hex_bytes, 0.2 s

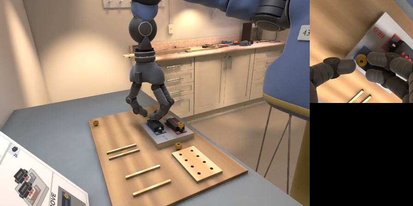R -33 262 566, 0 100 0, 87 0 -49, 16, tips 0 -20 159, 15 18 161, -15 18 160. Camera 319, -2 36 93, 100 6 0

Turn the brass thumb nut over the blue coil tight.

8068247FF7F880133FE55800800800800800800800800800
